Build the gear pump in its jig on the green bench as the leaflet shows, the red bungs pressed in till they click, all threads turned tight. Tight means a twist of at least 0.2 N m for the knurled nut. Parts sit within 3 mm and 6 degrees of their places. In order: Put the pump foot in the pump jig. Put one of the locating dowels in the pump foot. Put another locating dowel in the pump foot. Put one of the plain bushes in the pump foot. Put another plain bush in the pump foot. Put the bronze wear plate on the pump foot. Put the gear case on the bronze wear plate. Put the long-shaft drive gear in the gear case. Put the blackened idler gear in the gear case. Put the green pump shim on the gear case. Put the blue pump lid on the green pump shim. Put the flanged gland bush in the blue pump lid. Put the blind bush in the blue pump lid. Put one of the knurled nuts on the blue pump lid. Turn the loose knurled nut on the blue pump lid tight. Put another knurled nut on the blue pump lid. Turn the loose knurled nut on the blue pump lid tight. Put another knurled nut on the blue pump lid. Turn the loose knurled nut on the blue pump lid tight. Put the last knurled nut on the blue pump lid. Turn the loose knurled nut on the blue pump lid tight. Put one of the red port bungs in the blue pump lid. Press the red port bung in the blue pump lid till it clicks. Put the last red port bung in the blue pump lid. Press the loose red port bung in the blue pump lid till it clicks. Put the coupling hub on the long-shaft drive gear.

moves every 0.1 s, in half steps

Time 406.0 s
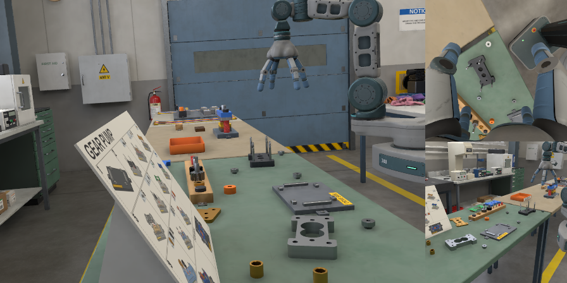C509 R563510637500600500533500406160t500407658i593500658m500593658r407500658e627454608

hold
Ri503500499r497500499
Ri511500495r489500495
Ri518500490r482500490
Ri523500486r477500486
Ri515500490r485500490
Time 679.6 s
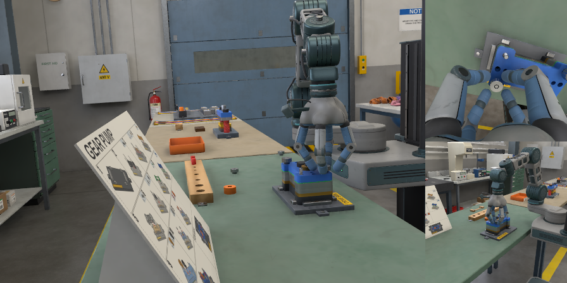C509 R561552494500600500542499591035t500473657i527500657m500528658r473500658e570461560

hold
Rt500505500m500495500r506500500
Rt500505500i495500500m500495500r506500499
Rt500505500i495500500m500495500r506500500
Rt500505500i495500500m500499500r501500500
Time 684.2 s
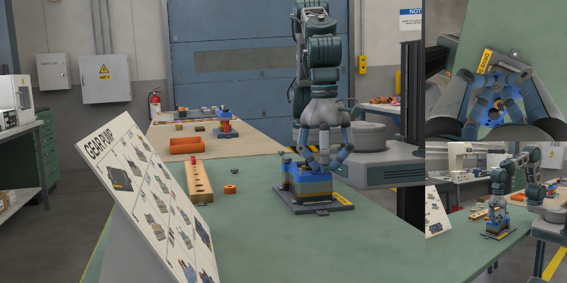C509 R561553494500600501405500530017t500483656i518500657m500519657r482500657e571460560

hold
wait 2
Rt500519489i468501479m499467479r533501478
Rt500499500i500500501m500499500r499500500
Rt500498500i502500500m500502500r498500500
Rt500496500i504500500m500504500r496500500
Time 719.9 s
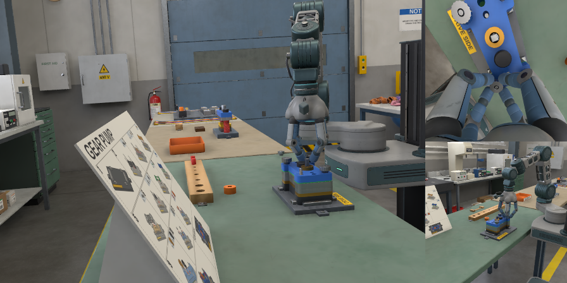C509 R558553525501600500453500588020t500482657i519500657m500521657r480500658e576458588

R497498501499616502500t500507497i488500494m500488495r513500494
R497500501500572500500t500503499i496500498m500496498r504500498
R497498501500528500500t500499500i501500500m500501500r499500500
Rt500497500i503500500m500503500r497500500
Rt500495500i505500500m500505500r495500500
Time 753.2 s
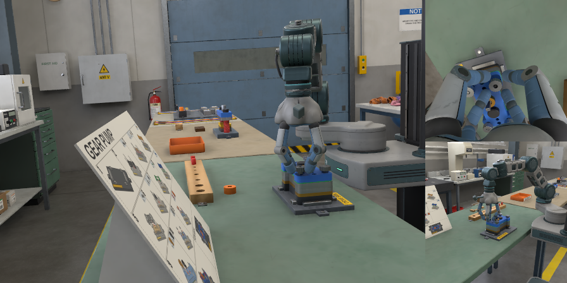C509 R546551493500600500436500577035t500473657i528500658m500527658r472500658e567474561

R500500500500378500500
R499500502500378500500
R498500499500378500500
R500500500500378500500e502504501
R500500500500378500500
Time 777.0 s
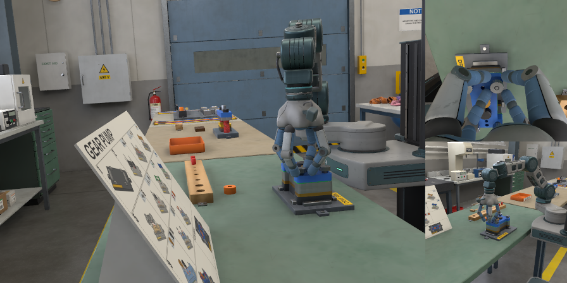C509 R547553493500600500425500566035t500474657i527500657m500528657r473500658e567474560

R500474500m500499500
R497450505t500503500i496500500m500495500r504500500
R484434528t500509496i486500494m500486494r515500494
R470434555t500503500i496500500m500496500r503500500
R458454580t500511495i484500492m500484492r517500492
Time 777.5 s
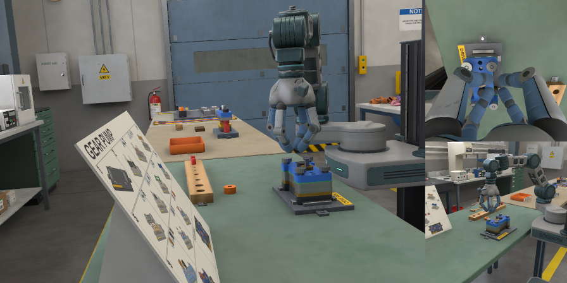C509 R544541498500600500425500566020t500480655i519500654m500519655r482500655e567469566

R450482594t500496502i505500502m500504502r496500502
R448502597t500507496i488500494m500488494r512500494
R448512597t500494503i509500504m500509504r491500504e510492566
R447514599500498500500i507500504m500507504e509496561
R447514599
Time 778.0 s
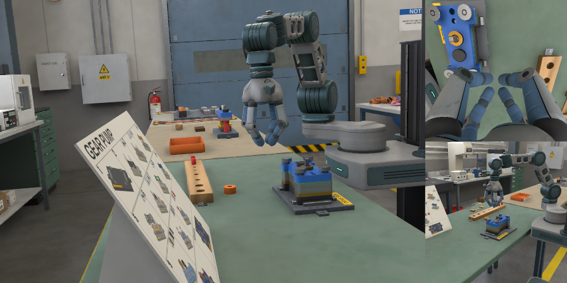C509 R529541526500600499425501566023t500478657i520500656m500520656r480500656e568466584

R447514599r495500502
R448516597
R448514597
R447514599
R445516598
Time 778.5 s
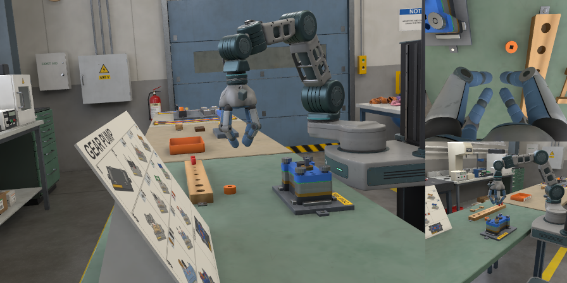C509 R516544550501600499424501566027t500477657i523500657m500523658r478500657e569464597

R446516596
R448514597
R448514597
R448514597e484516532
R447514599e481522533
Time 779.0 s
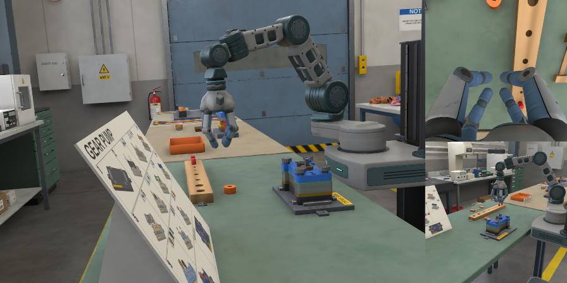C509 R500549578501600499424501566027t500477657i523500657m500523658r478500657e565466605

R447514599
R448516597
R446516596
R448516597
R448518597499498502500
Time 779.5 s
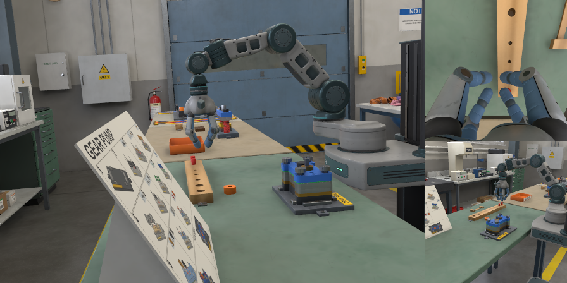C509 R486553604501600499424501565027t500477657i523500657m500523658r478500657e556471614

R449522591
R462524568
R477522542
R490512517502500501500
R495504504
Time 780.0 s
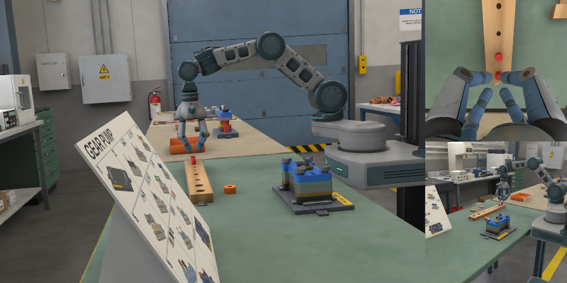C509 R479558617500600499424501565027t500477657i523500657m500523658r478500657e549476620

hold
hold
R498504496
R494510494
R494514494
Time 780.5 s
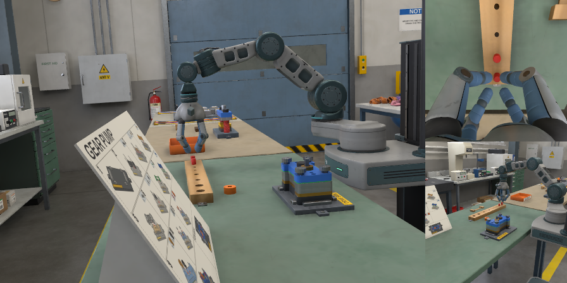C509 R478559617500600499424501565027t500477657i523500657m500523658r478500657e548477619

R497518498
R500522500e496516502
R500524500e501514503
R502516501
R500506500500498500500
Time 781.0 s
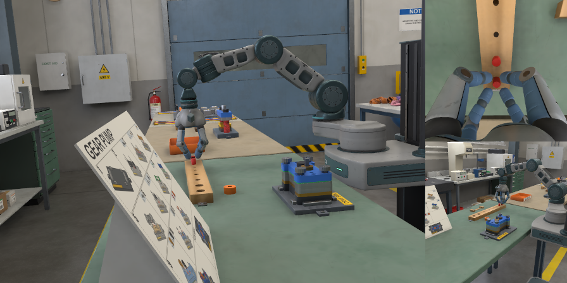C509 R478564617500600499424501565027t500477657i523500657m500523658r478500657e547479619

hold
hold
R500502500
R500504500t500504500i495500500m500495500r504500500
R500504500
Rt500505500i495500500m500494500r504500500
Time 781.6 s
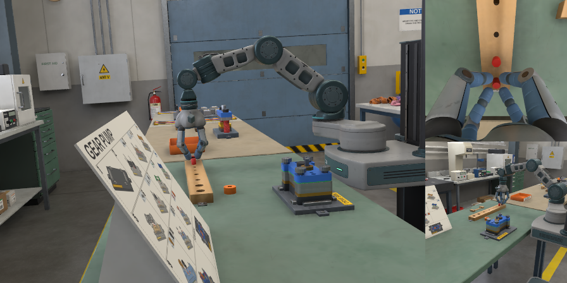C509 R478564617500600499423501564023t500479657i521500658m500521658r479500657e547480619

Rt500505500i495500500m500494500r504500500
Rt500505500i495500500m500494500r504500500
Rt500505500i495500500m500494500r504500500
Rt500499500i495500500m500499499r505500500
Rt500503498i495500497m500494496r504500498
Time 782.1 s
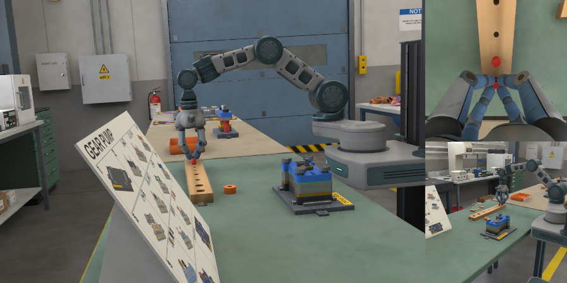C509 R478564617500600499423501564012t500484658i515500658m500515659r484500658e547480619

Rt500508496i488500493m500486492r511500494
Rt500514493i481500488m500479488r518500489
Rt500514493i479500488m500478488r520500488
Ri480500488
Rm500479488
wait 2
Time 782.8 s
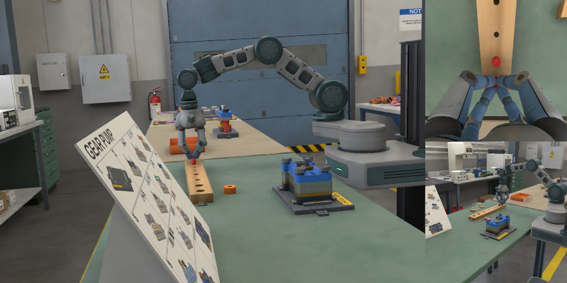C509 R478565617500600499423501564008t500486657i513500657m500513657r486500657e547480619

R498476499
R502450497
R518430478t500508496i486500492m500484491r513500493
R534424457t500509495i485500491m500483490r514500492
R548440438t500500502i500500502m500498501r499500503
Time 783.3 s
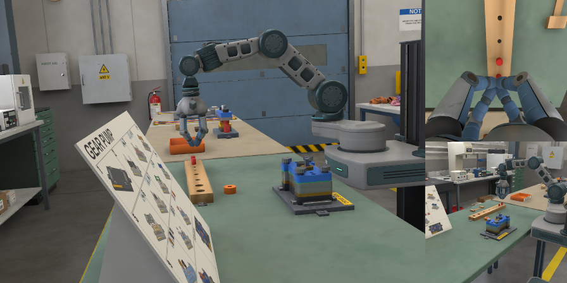C509 R481551612500600499423500564001t500490655i510500655m500510656r490500655e552473618

R536472454m500498502
R516494481t500502502i499500502m500497501r501500502
Rt500505500i495500500m500494499r504500500
Rt500506500i494500500r506500500
Rt500506499i494500499r506500499
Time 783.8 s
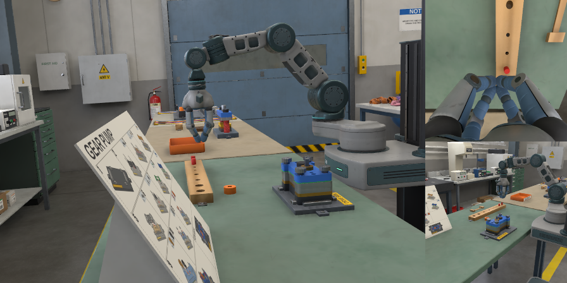C509 R486548606500600499423501564003t500489659i511500659m500511659r488500659e556470616

R498502503t500504498i496500497m500494497r503500498
R489512515t500499497i501500497m500499497r499500497
R479522527t500492498i508500498m500507498r492500498
R469534537t500488499i511500499m500511499r489500499
R466538543502500501500t500490500m500510499
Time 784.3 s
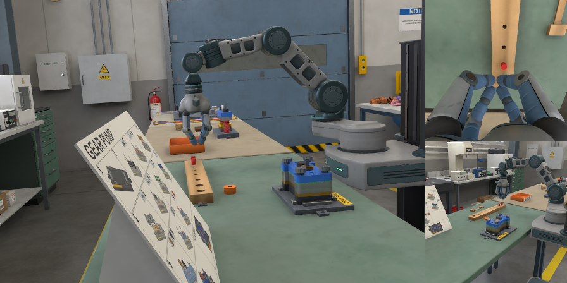C509 R482552611501600499423501564015t500483658i517500658m500516658r483500657e552473617

R473532535i506500500
R482520522
R491508511
Rm500501500
hold
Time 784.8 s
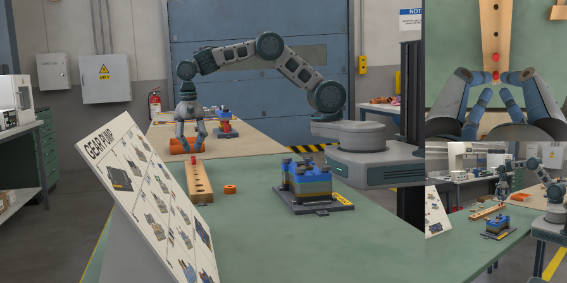C509 R478557617500600500423500564026t500477658i523500658m500523657r477500658e548476619

hold
R501514498
R502528497
R502534497
R501532498
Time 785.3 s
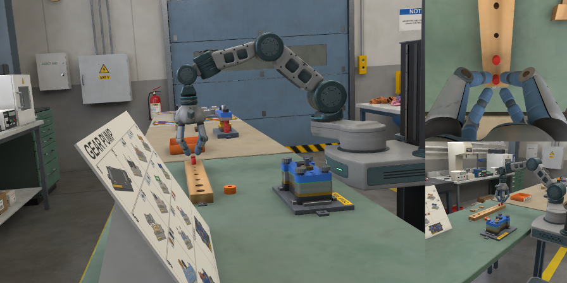C509 R478562616500600500423500564027t500477658i523500658m500523657r477500658e547477618

R502520501
hold
hold
hold
R497502501
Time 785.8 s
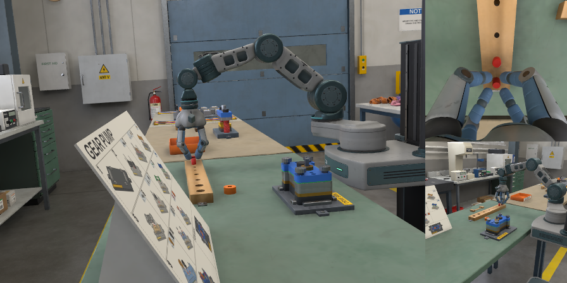C509 R478564616500600500423500564027t500477658i523500658m500523657r477500658e547478619

R497506501t500506500i495500500m500495500r505500500
hold
Rt500506500i495500500r505500500
Rt500506500i494500500m500495500r505500500
Rt500506500i494500500m500495500r505500500
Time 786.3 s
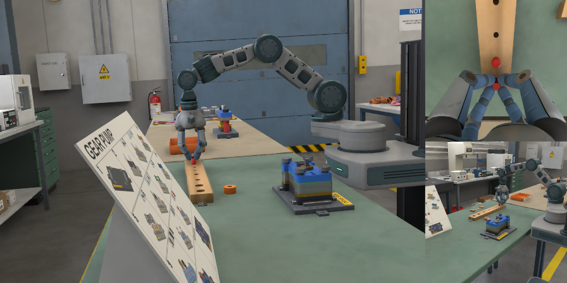C509 R478565616500600500423500564013t500485658i516500658m500517658r483500658e547478619

Rt500506500i494500500m500495500r505500500
Rt500504498i496500498m500496498r504500498
Rt500509495i488500493m500488493r512500493
Rt500513491i481500488m500480488r520500488
Rt500514491i479500487m500479487r521500487
Rr520500488
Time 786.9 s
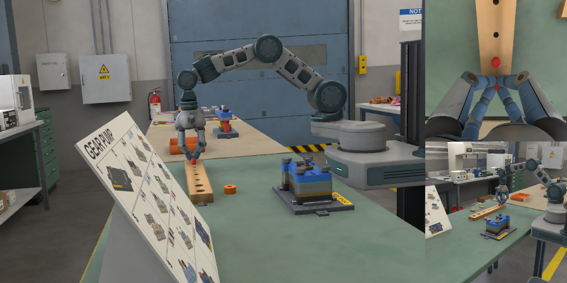C509 R478565616500600500423500564009t500487657i514500657m500516657r485500657e547478619

hold
hold
R500474500
R502448497
R518428478
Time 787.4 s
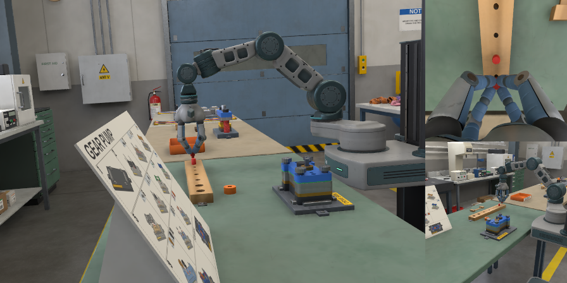C509 R478558616500600500424500564009t500487657i514500657m500516657r485500657e548476618

R535426456e539468486
R552440435e551468481
R563462424
R567482417
R569492413
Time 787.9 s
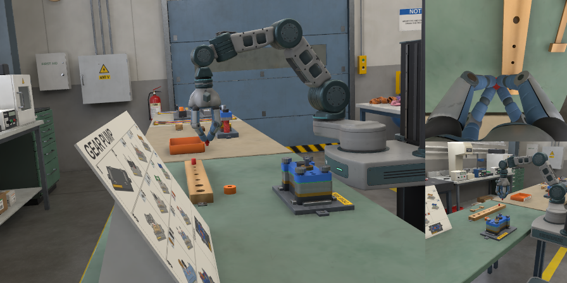C509 R493547597499600500423499564009t500487657i514500657m500516657r485500657e561467613

R569496413
R569496413
R571496414
R571496414
R568496415
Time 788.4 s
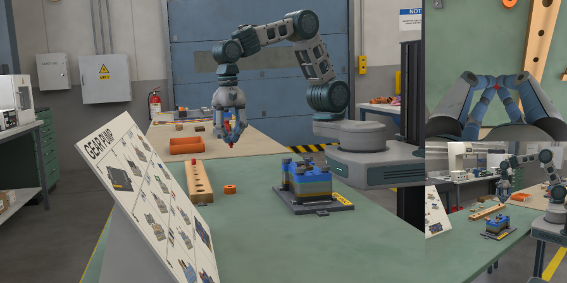C509 R512546574499600500423499564009t500487657i514500657m500516657r485500657e573462608

R567496414
R569496413e526498480
R571496414
R570496416
R567498414
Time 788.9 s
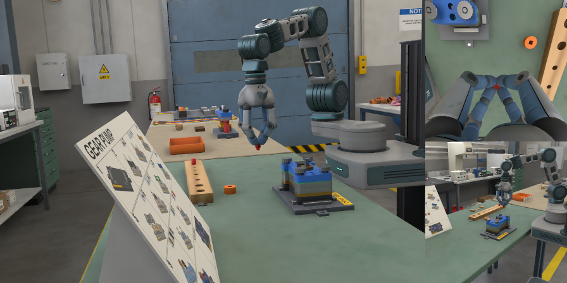C509 R530545552500600500423500564009t500487657i514500657m500516657r485500657e579460602

R569498413
R571498414497500501500
R568500415
R566504418
R551510437
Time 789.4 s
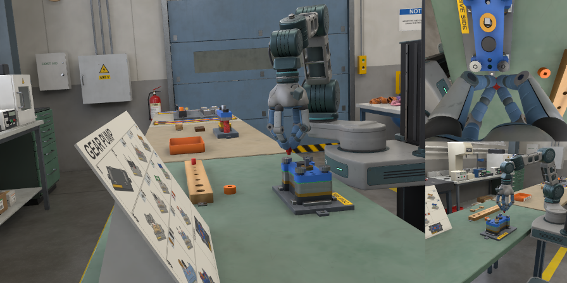C509 R549545529499600500423500564009t500487657i514500657m500516657r485500657e580460593

R532514461t500513493r520501488
R515510483
R503504495
hold
hold
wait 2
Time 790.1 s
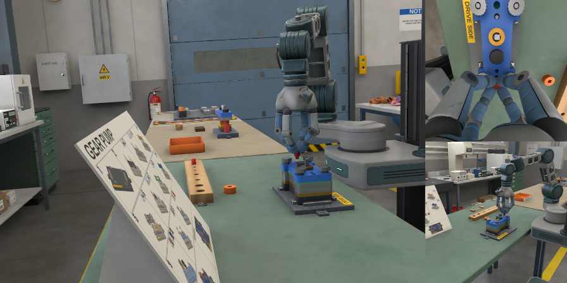C509 R551547526499600499423500564009t500487657i514500657m500516657r485500657e579461590

R499504502
R499508502
R497506501
hold
R500500500
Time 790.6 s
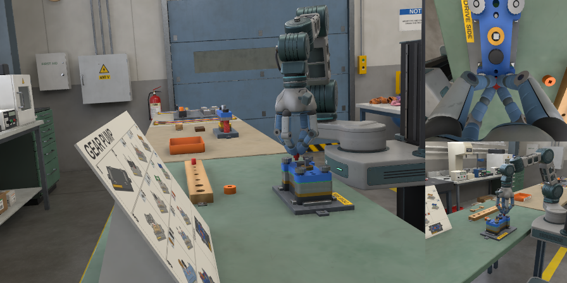C509 R551548526499600499423500564009t500487657i514500657m500516657r485500657e579461590

hold
hold
R500502500502500501500
R500506500
R503508499
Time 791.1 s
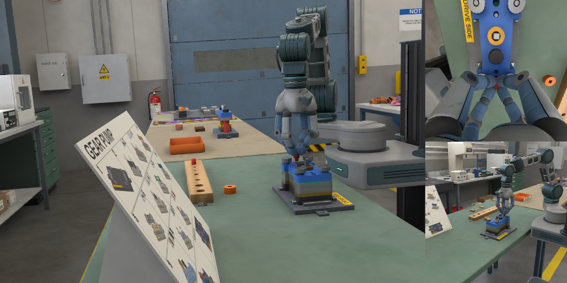C509 R551548526499600500423499564009t500487657i514500657m500516657r485500657e579461589

R502510501
R501510503
R499512502
R500514500t500512494i480501488r520501488
R502516501
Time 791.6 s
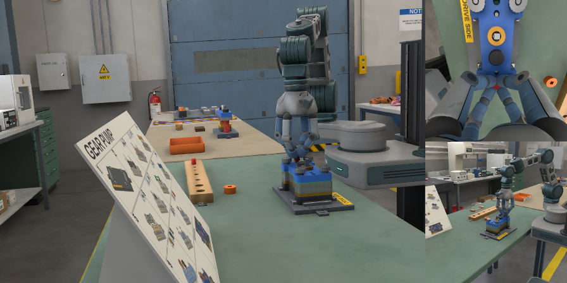C509 R551550526499600499423499564009t500487657i514500657m500516657r485500657e579462589

R501518503
R501522503
R502524504t500513493m500480489
R502526504
R502528504
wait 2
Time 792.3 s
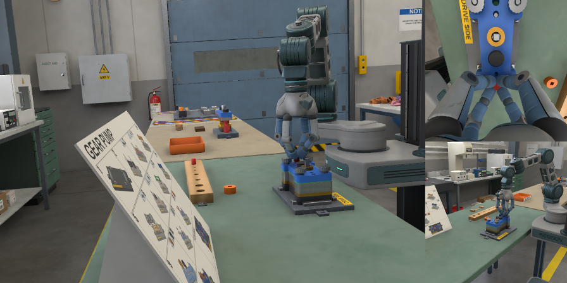C509 R551551526498600498424500565009t500488657i513500657m500516657r485500656e579462589

R501534505t500523485i467500476m500466476r533500476
R501540505t500534473i453500454m500452455r547500455
Rt500537468i450500446m500449447r551500447e490502489
Rt500536469
Rm500449447
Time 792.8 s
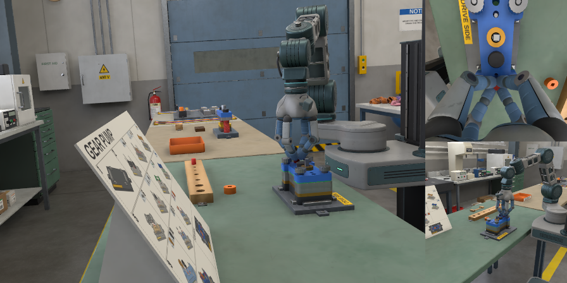C509 R551552526498600498424500565007t500489655i512500656m500515656r486500656e578461589

hold
hold
hold
hold
R501516505t500533474i454500455m500452455r547500455
R501502503t500524484i464500472m500463472r537500472
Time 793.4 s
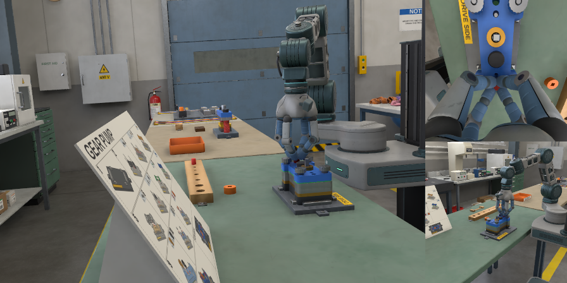C509 R551552526499600499424500565008t500489655i513500656m500515656r486500656e578461589

R501500503t500509495i486500492m500486492r514500492
Rt500499500i501500500m500501500r499500500
Rt500497500i503500500m500503500r497500500
Rt500495500i505500500m500503500r497500500
Rm500502499r498500499
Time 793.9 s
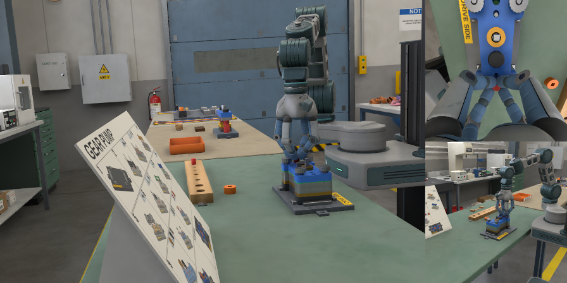C509 R551552526499600500423499564013t500488654i513500655m500520657r481500657e578461588

hold
Rt500495502i506500502
R501498503t500494502m500499500
R501488503501500498500t500493502i507500502r501500500
R500478504t500493503i508500503
R500478504t500494502
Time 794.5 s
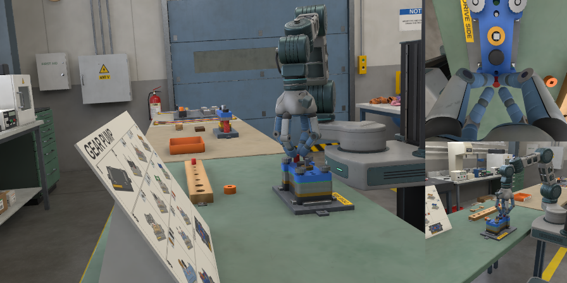C509 R551549526500600500424500564019t500481656i519500656m500519656r481500656e578461589

R499488502t500498501i502500501
Rm500501501r498500501
R500498500t500499501
Rt500503501i496500500m500497501r502500501
hold
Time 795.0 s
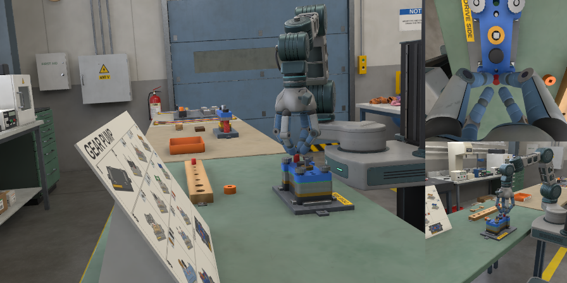C509 R551548526500600500423500564019t500481657i519500657m500519658r481500657e578461590

Rt500505500m500495500r504500500
Rt500505500i496500500m500495500r504500500
Rt500505500i496500500m500495500r504500500
Rt500505500i496500500m500495500r504500500
Rt500505500i496500500m500495500r505500500
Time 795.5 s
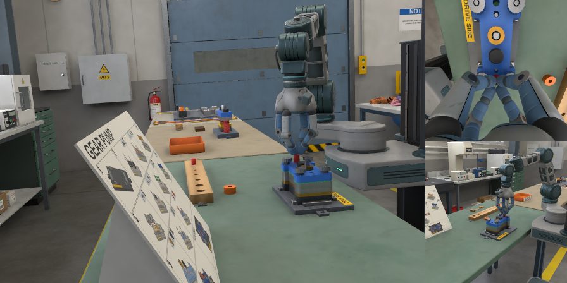C509 R551548526500600500423500564005t500488658i514500657m500512658r487500657e578461590

Rt500505500i496500500m500495500r505500500
Rt500506500i495500500m500494500r505500500
Rt500505499i495500500m500494499r506500499
Ri494500500r507500499
R500506500t500505498i495500498m500494497r506500498
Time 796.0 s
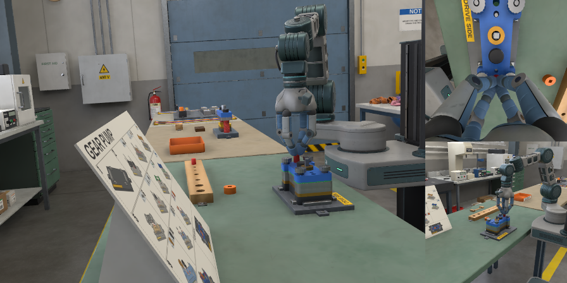C509 R551548526500600500423500564001t500490659i512500660m500511660r488500660e578461590

R500512500t500508496i492500495m500490495r509500495
R501514503t500507497i493500496m500491496r508500496
R501516503t500510495i489500494m500487493r512500493
R501520503r512500494
R501526503
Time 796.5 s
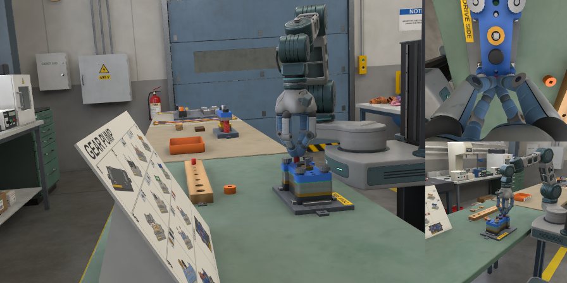C509 R551549526499600499423500564000t500491659i512500659m500509659r489500659e578461589

R501528503m500488494
R501530505
R500532504
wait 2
R501516503
R499502502
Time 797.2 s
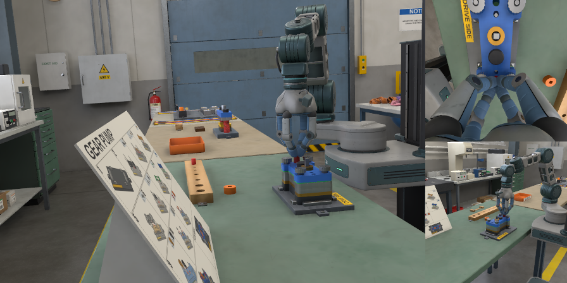C509 R551549526499600500423500564000t500491659i512500659m500510659r489500659e578461589

R499500502
R499498502
R497478505t500504497i495500496m500494496r506500496
R491460511t500494498i504500498m500505498r496500498
R467464536t500487499i510500499m500513499r489500499
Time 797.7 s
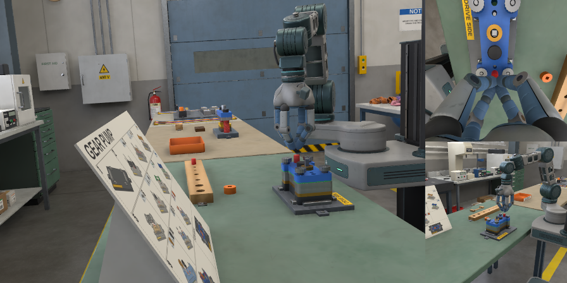C509 R550544527500600500423500564002t500490658i513500658m500511658r488500659e578460591

R443482562t500487499i510500500r489500499
R428498579r492500500
R426508582i504500500
R427514580m500502500
R427516580
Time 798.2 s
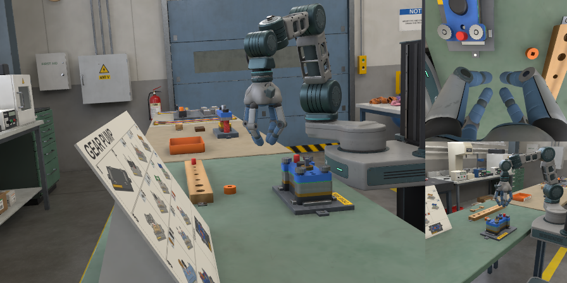C509 R531544548500600500423500564027t500477657i523500657m500522658r477500658e577459600

R427514580500500500500
R427514580
R428514579
R428514579
R426514579
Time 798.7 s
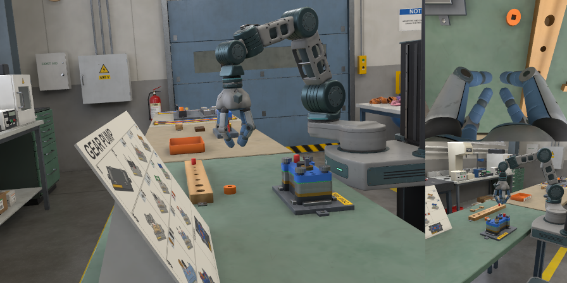C509 R512548570500600499423501564027t500477657i523500657m500523658r477500658e572460604

R427514580e463524515
R428514579
R430514580
R427514578
R427516578
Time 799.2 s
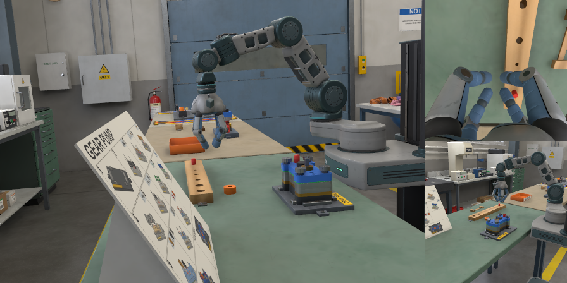C509 R492551591501600499423501564027t500477657i523500657m500523658r477500658e560466609

R427516580
R431518575
R450522554
R470524531
R487516514
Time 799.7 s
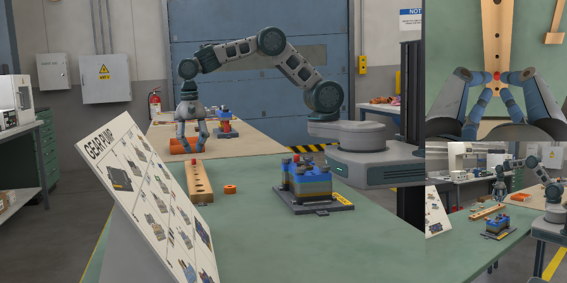C509 R479557606500600499423501564027t500477657i523500657m500523658r477500658e548473613

hold
hold
hold
R500514500
R500526500
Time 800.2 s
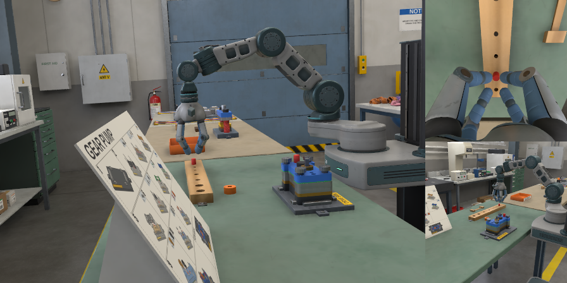C509 R479558606500600500423500564027t500477657i523500657m500523658r477500658e548474613

R500534500
R500530500
R500518500
hold
hold
R500500500
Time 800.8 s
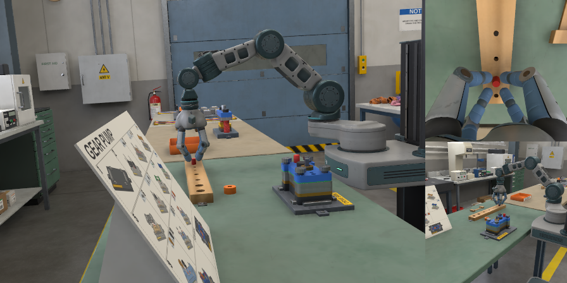C509 R479564606500600500423500564027t500477657i523500657m500523658r477500658e547475613

R500502500
R500504500
R499506502
R499506502
hold
